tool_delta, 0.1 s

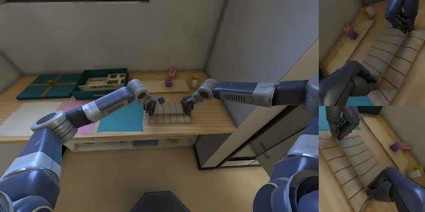R 158 546 440, 8 98 -17, -42 19 89, 0, tips 15 43 125, 20 52 126, 5 48 126, -13 47 122, -27 49 110. L -49 545 436, -7 98 -18, -38 -20 -90, 0, tips 15 -43 125, 22 -54 127, 4 -49 126, -13 -47 122, -28 -49 109. Base. Camera 1417, 0 74 67, 100 0 0

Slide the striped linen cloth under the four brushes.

R498504507505499499500t502525489i500485494m500493496r500501500l500501500 L498494507496500500501t501489496i498510497m500505498r500499500l500499500 B500500500
